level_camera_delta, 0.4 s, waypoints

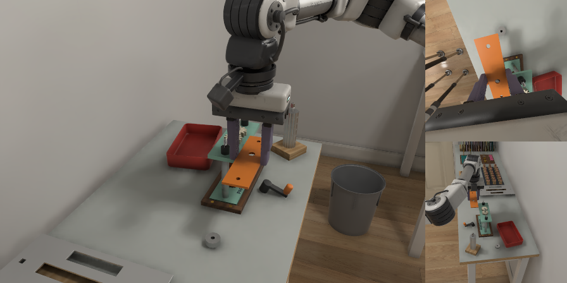R 54 312 508, 1 100 1, -93 0 37, 41. Base. Camera 451, -1 49 87, 100 2 0

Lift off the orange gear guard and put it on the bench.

R505595470499500500490 B500500500
